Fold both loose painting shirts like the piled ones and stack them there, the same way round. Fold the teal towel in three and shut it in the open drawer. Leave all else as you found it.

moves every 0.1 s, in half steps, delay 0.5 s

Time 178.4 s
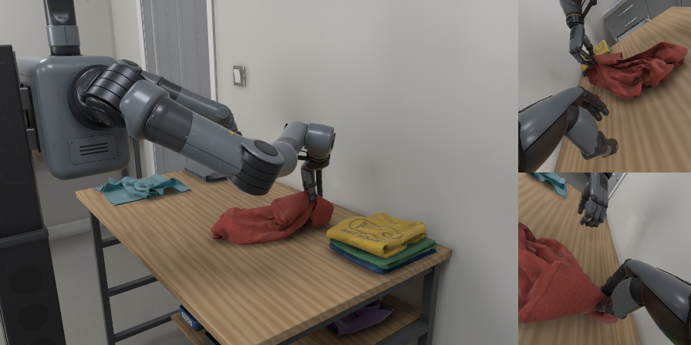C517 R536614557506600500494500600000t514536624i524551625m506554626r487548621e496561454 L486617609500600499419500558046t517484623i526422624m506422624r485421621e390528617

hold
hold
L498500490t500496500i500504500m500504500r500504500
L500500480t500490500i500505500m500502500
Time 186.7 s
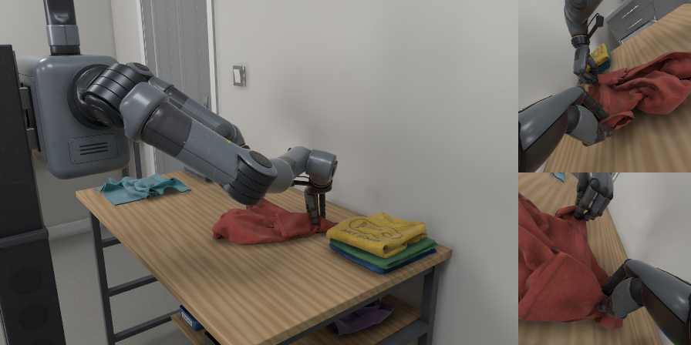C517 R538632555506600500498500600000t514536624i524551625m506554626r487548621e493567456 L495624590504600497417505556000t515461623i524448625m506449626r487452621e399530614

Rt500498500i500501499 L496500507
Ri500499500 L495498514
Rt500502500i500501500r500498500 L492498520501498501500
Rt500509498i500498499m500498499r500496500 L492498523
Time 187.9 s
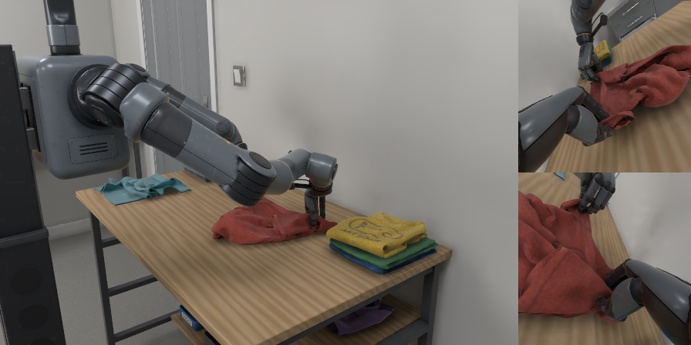C517 R538634555506600500498500600003t517541621i525560623m506560623r486559621e493567456 L492623598503600498417503555000t515461623i524448625m506449626r487452621e396531615

Rt500497501i500501501r500499500 L489500529
L488500527501500501500
Rm500500501r500499500 L489498526501500501500
Rt500498501 L491496524501498501500
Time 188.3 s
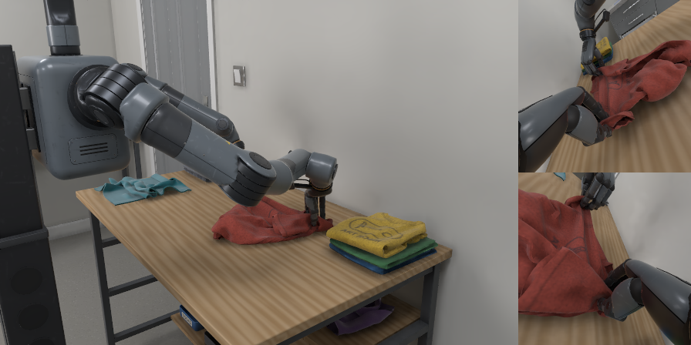C517 R538634555506600500498500600003t517540622i525560623m506559624r486558621e493568456 L489623604501600499416502554000t515461623i524448625m506449626r487452621e393531616

Rr500499500 L491498521
L493500516
Rm500499500r500499500 L496500510
hold
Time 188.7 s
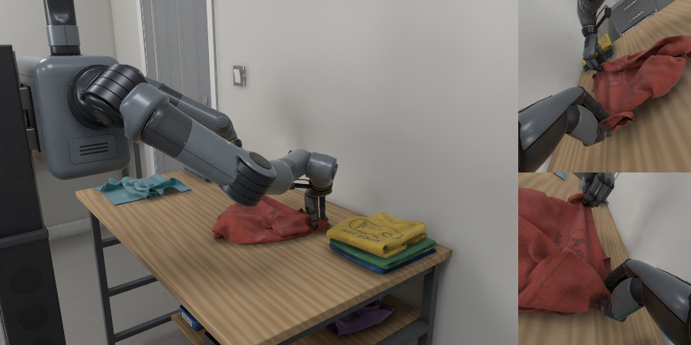C517 R538634555506600500498500600006t517537622i525561624m506559624r487557621e493568456 L486623610501600499416501553000t515461623i524448625m506449626r487452621e390532617

hold
Rr500499500
hold
hold
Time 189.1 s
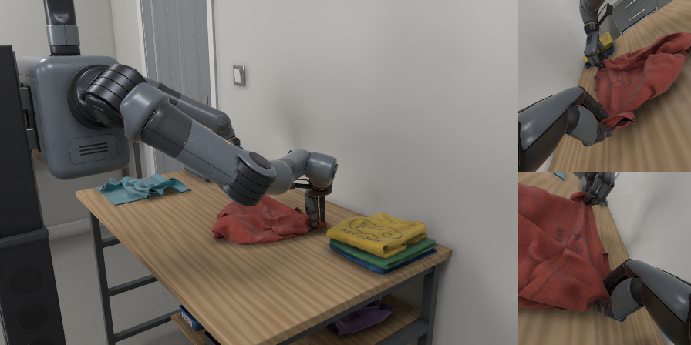C517 R538634555506600500498500600009t517535623i525561624m506559625r487556621e493568456 L484623615500600500415500553000t515461623i524448625m506449626r487452621e389532617

hold
L497500506
L495500511e500494500
L490502516e499496501
L489502517
L486502520
L488500521
L486502523
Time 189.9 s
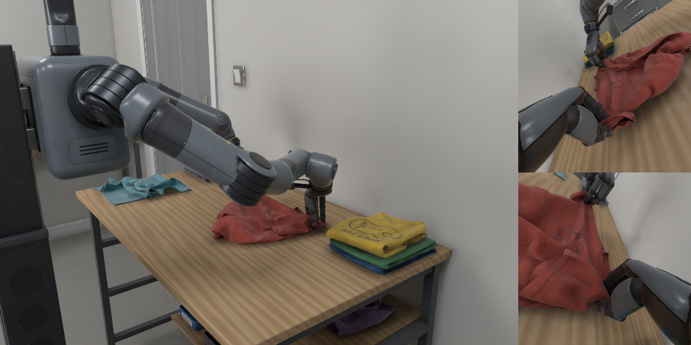C517 R538634554506600500498500600008t517535623i525561624m506559625r487554621e493568456 L484623615500600500415500553000t515461623i524448625m506449626r487452621e389532617

L486502523
L488502521
L489502520
L492500517
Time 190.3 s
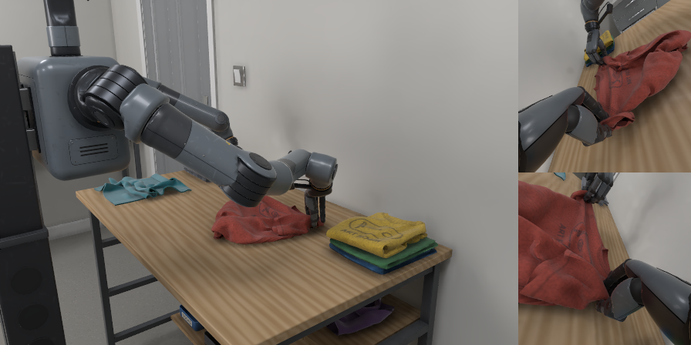C517 R538634555506600500498500600008t517535623i525561624m506559625r487554621e493568456 L482623618500600500415500553000t515461623i524448625m506449626r487452621e387532618

L492500514
hold
hold
L500500500
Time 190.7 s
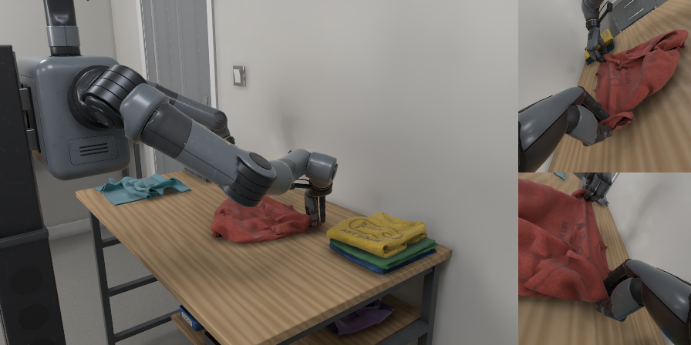C517 R538634555506600500498500600008t517535623i525561624m506559625r487554621e493568456 L479624624500600500415500553000t515461623i524448625m506449626r487452621e385533618

hold
hold
Rt500509497i500495498m500497498
Rt502523491i499487496m500493497
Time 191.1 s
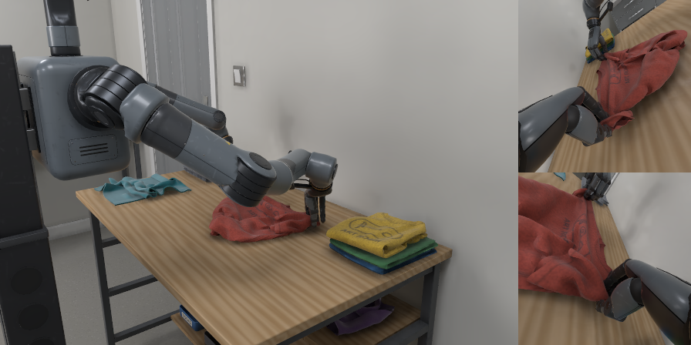C517 R538634555506600500498500600009t517535623i525561624m506559625r487554621e493568456 L477624627500600500415500553000t515461623i524448625m506449626r487452621e384534618

Rt504534482i498481492m500489495
Rt505533481i498481491m500489495
Ri498481491m500488495
Ri498480491
Rt506533481r500499500
Rm500487494
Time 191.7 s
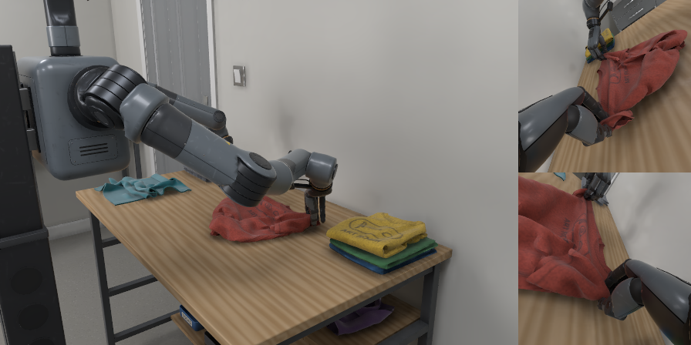C517 R538634555506600500498500600000t517541622i525558624m506558624r487554621e493568456 L477624627500600500415500553000t515461623i524448625m506449626r487452621e384534618

Ri498479491r500499500
Rr500499500
hold
Rt506534480m500487494r500499500
hold
Ri498478490
Rm500486494
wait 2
R499486499501498501500 L499490499
R496472496501496501500 L497480500
R496464493501494501500 L496474499
R494462494501492501500 L497472497
R496458496501492501500e511478488 L496470499
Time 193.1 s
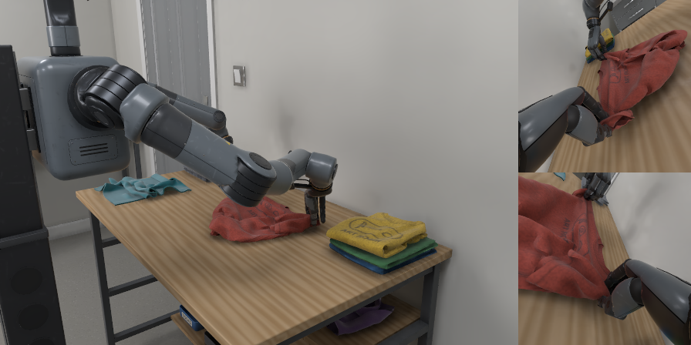C517 R538634555506600500498500600000t517542622i525558624m506557625r487552621e493568456 L477624627500600500415500553000t515461623i524448625m506449626r487452621e384534618

R496456496502492504500 L497468497
R494452494502490504500 L496466499
R493448493503490503500 L496464496e492472503
R493444493503490503500 L496460499
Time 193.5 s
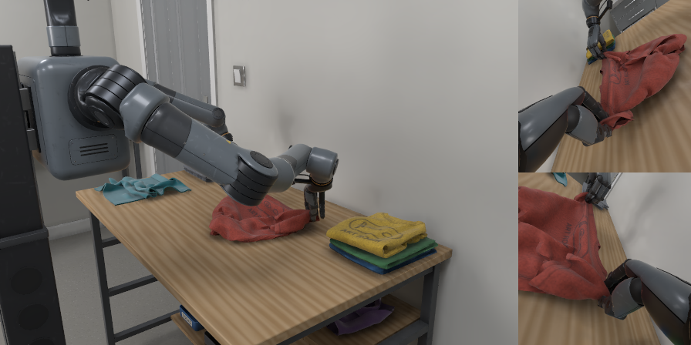C517 R537629554505600502495499600000t517542622i525558624m506557625r487552621e493566454 L477620626500600500415500553000t515461623i524448625m506449626r487452621e383532619

R493444493503490503500 L496458496
R493444493503488503500 L494458497
R493440493503488503500 L494458497
R493440493502488504500 L494456497
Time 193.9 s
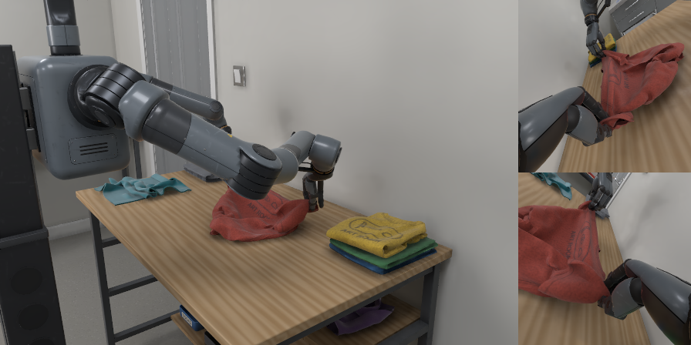C517 R536619553503600503489497599000t517542622i525558624m506557625r487552621e496562452 L476614626500600500415500553000t515461623i524448625m506449626r487452621e380528620

R491438492503488503500 L494456494
R491438492504488504500 L494456497499500499500
R493438490504488504500 L493456496497500497500
R494438492503488503500 L491456497497500494500
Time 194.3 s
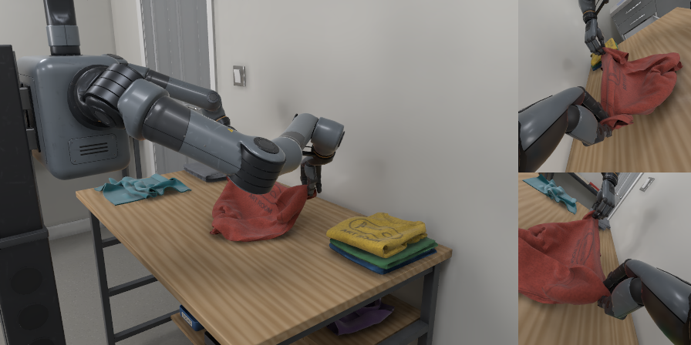C517 R535607552501600506481494598000t517542622i525558624m506557625r487552621e497558449 L476605625500600500415500553000t515461623i524448625m506449626r487452621e378523620

R493440493503486503500r500499500 L491456497496500493500e479480499
R493442493503486503500 L491460497494500494500
R494444492503488503500 L494460497494500494500
R493446490501488501500 L493462496496500493500
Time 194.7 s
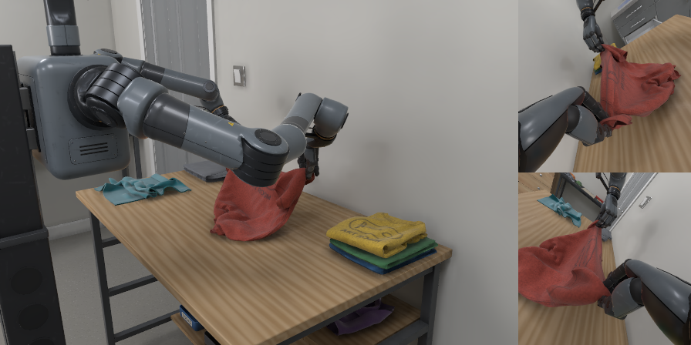C517 R533594550498600509472491596000t517542622i525558624m506557625r487552621e499554447 L474595624501600500415501553000t515461623i524448625m506449626r487452621e374518620

R491448492501488501500 L493462496497500494500
R493450493504490501500 L491466497496500496500
R496454493504490501500e507478501 L493466499496500496500
R496458493501490501500 L494470497497500494500
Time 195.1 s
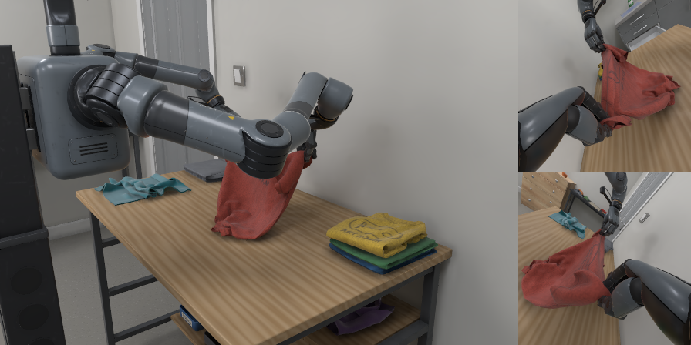C517 R532582549496599511465488593000t517542622i525558624m506557625r487552621e501550447 L473587624505600497415506552000t515461623i524448625m506449626r487452621e369515620

R496460493501492501500 L494472497497500494500
R494466494501492501500 L494476497
R496470496501494501500 L496480499497500497500
R497480497501496501500 L497486500
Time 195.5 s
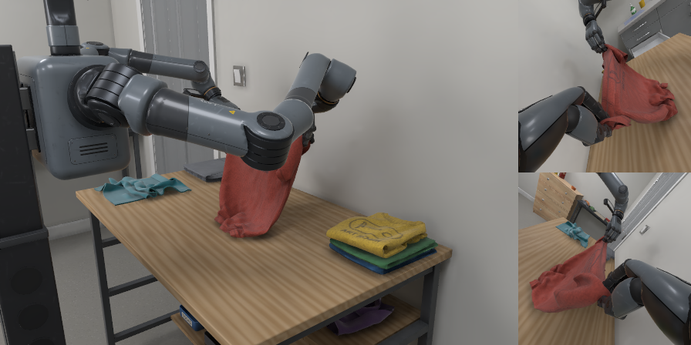C517 R530569547494599514456485589000t518542622i525558624m506557624r487551621e502546448 L472578622510599494415512552000t515461623i524448625m506449626r487452621e365513620

hold
L500500500
hold
hold
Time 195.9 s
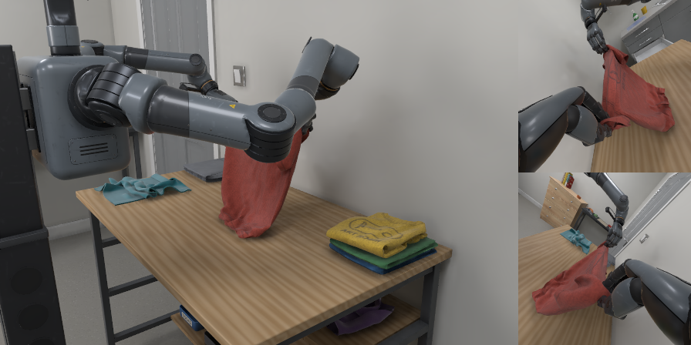C517 R529561546492599515450483585000t518542622i525559624m506557624r487551621e503543448 L471572622514599492416516552000t515461623i524448625m506449626r487452621e362511619

hold
hold
R500496500 L499496501e501490499
R500488500e501486501 L499488501e501482499
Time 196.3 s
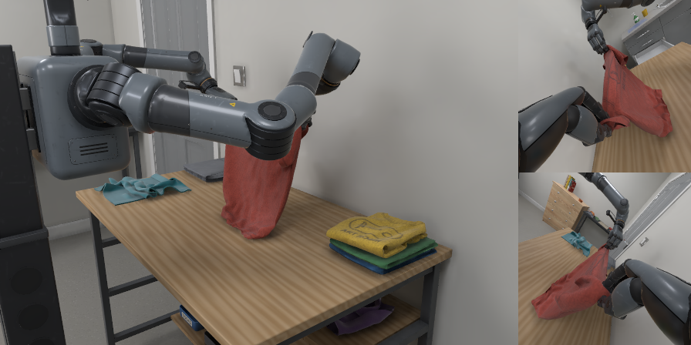C517 R528558546491598515449483584000t518542622i525559624m506557624r487551621e503542449 L470570622515598491416517552000t515461623i524448625m506449626r487452621e361511619

R500476500e500476500 L500476500e500476500
R500466497e500466500 L499468499e500468500
R500458497e500460500 L499458499e500460500
R499450499e501456501 L497450500e499456499
R500452500e500458503 L499454501e499460499
R500456500e500458503 L500456500e500462500
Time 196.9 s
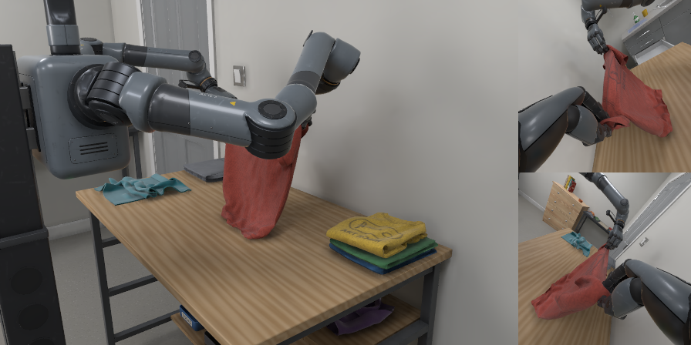C517 R528558546491598515449483584000t518542622i525559624m506557624r487551621e503541449 L470569622515599491416517552000t515461623i524448625m506449626r487452621e361509619

R500460500e500458500 L500458500e500458500
R500458500e500458500 L500458500e500458500
R500458497e500458500 L500458500e500458500
R500456497e500456500 L497458500e500458500
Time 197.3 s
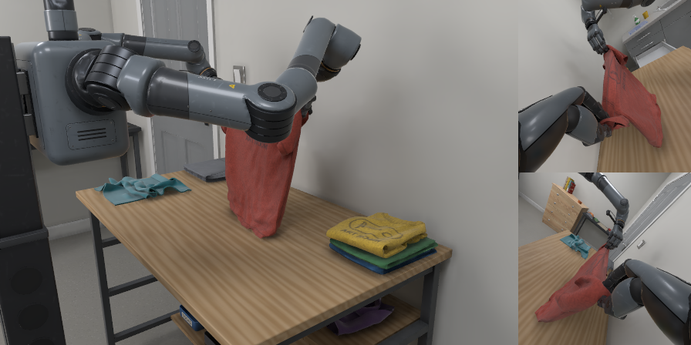C517 R528548546491598515449483584000t518542622i525559624m506557624r487551621e503533449 L470560622515598491416517552000t515461623i524448625m506449626r487452621e361501619

R499456499e500456500 L499456501e500456500
R500456500e501456501 L500456500e500456500
R500460500e501458501 L500460500e500458500
R501458499e500460500 L500460500e500460500
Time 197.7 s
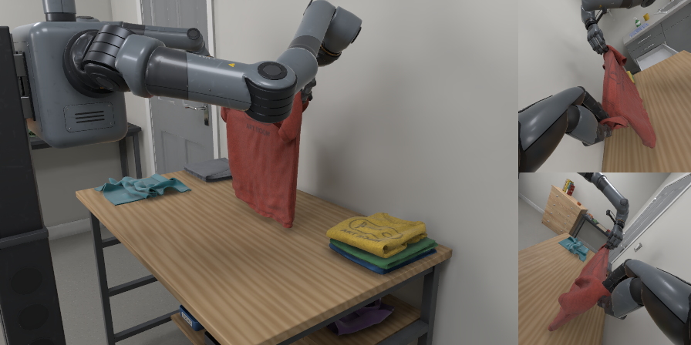C517 R528539546491598515449483584000t518542622i525559624m506557624r487551621e503523449 L470550622515598491416517552000t515461623i524448625m506449626r487452621e361492619

R501458499e500460500 L499458501e500460500
R499462499e500462500 L497462500e500462500
R499462499e500462500 L497464500e500462500
R500460500e500460500 L500462500e500462500
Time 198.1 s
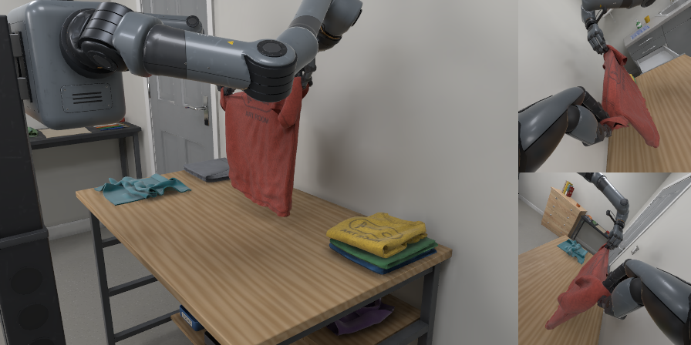C517 R528529546491598515449483584000t518542622i525559624m506557624r487551621e503514449 L470541622515598491416517552000t515461623i524448625m506449626r487452621e361483619

R500460500e501460501 L500460500e500462500
R500464500e500464500 L500464500e500464500
R500464497e500464500 L500464500e500464500
R500464497e500462500 L500462500e500462500
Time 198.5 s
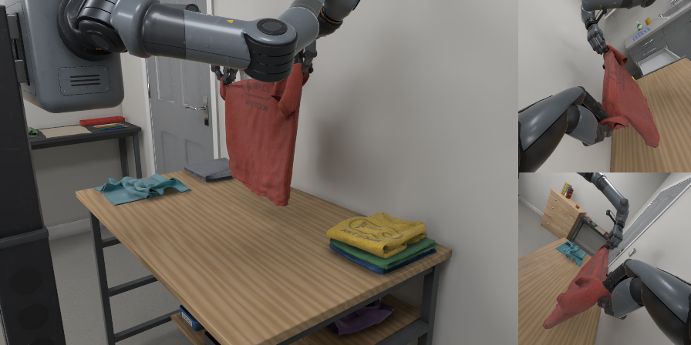C517 R529522546491598515449483584000t518542622i525559624m506557624r487551621e503505449 L470533622515599491416517552000t515461623i524448625m506449626r487452621e361474619

R499468499e499464499 L497468500e500462500
R500480500e499472499 L497480500e501470501
R500490500
hold
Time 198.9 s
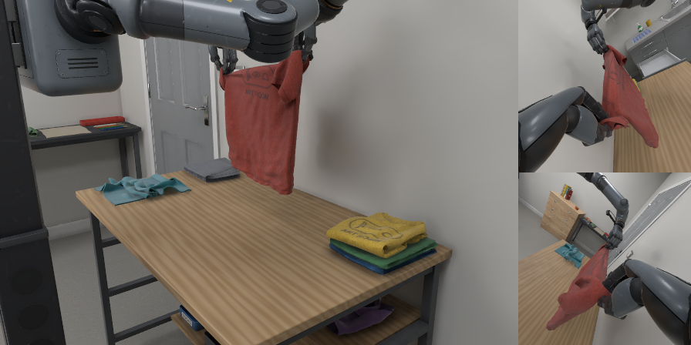C517 R528513546491598515449483584000t518542622i525559624m506557624r487551621e504497449 L470524622515599491416517552000t515461623i524448625m506449626r487452621e361466619

L501498501
hold
hold
hold
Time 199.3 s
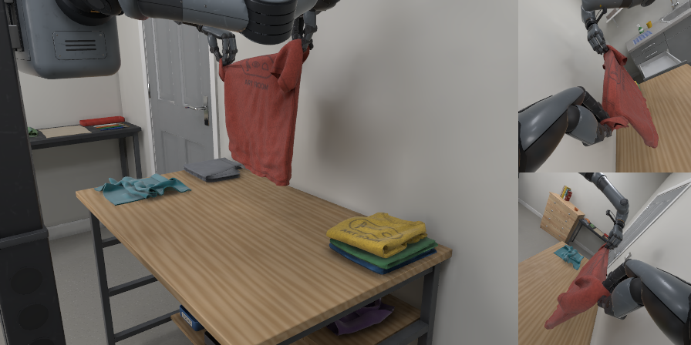C517 R528506546491598515449483584000t518542622i525559624m506557624r487551621e503490449 L470518622515598491416517552000t515461623i524448625m506449626r487452621e361458619

hold
hold
hold
R501498501 L501500501
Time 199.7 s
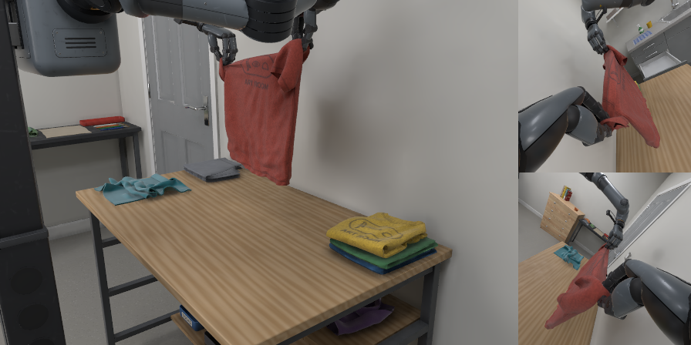C517 R529506546491598515449483584000t518542622i525559624m506557624r487551621e503489449 L471518622515599491416517552000t515461623i524448625m506449626r487452621e361458619

R507498507500502500500 L509500508
R517500514501504499500 L516500515501498499500
R523500519504506498500 L522500521501496496500
R523500522504508498500 L522500524501496496500
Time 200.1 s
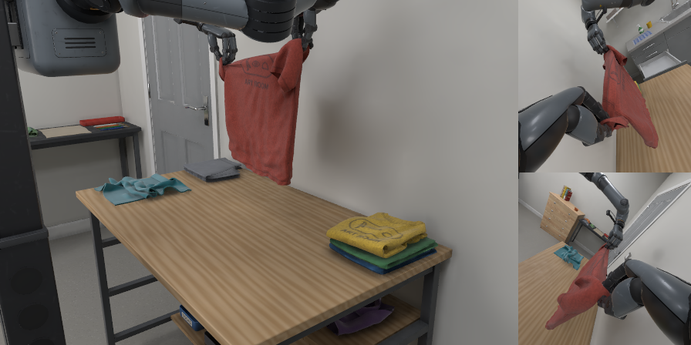C517 R528506546491598515449483584000t518542622i525559624m506557624r487551621e503489449 L470517622515598491416517552000t515461623i524448625m506449626r487452621e361458619

R522500521503508500500 L523500522501498496500
R523500519503508500500 L525500523501496496500
R525502521503508497500 L525500523501496496500
R523504522504510496500 L525500523501496496500
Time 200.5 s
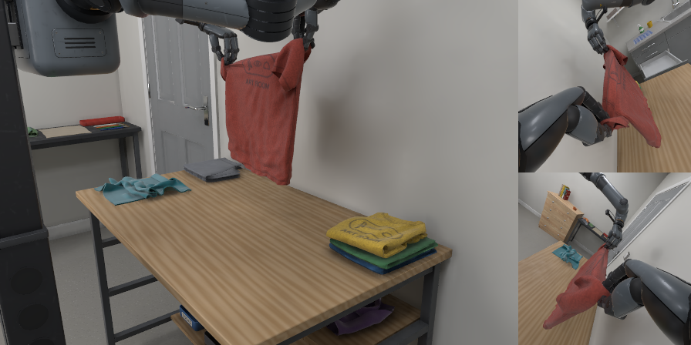C517 R530506548492598516451482585000t518542622i525559624m506557624r487551621e504489451 L472518623515598491416517551000t515461623i524448625m506449626r487452621e363458619

R525504523506510497500 L525502523501496496500
R525504523504510498500 L526502525501496496500
R526504522504510498500 L526502525501496496500e524504498
R526506522504510498500 L526502525501496496500e525500497
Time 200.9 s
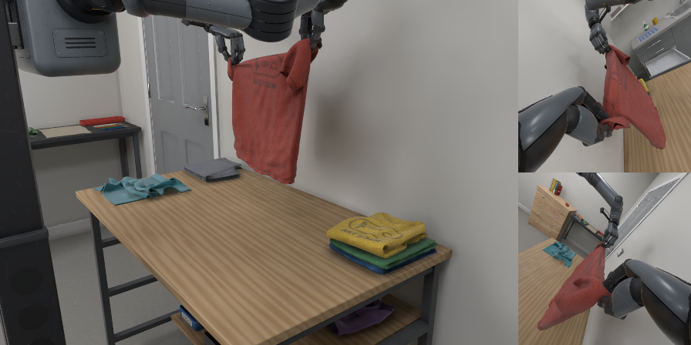C517 R535506552493598519456480587000t518542622i525559624m506557624r487551621e504489455 L478518628518598492415520549000t515461623i524448625m506449626r487452621e367461620

R523508522504510498500 L526502525503494494500e525506499
R523508522506510497500 L526504522503494494500
R525508521506512497500 L525504521501494496500
R522510521506512497500 L525504523501494496500
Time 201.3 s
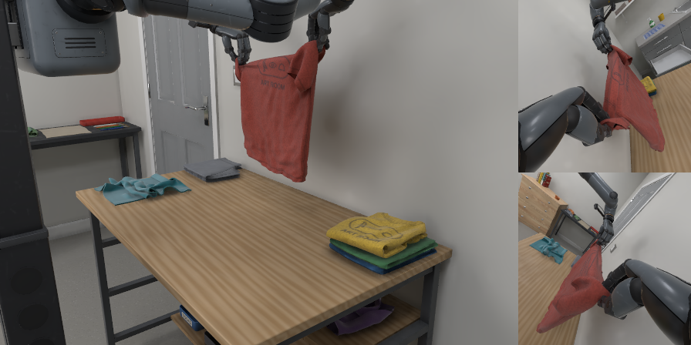C517 R541508558496598522462478590000t518542622i525559624m506557625r487551621e504489459 L483518634521597493415522547000t515461623i524448625m506449626r487452621e373463620

R523512522506512497500 L526508525503494494500
R526514522503512497500 L527512523503492494500
R526520522503512497500 L527516523501492496500
R525524523506512497500 L529520525501492496500
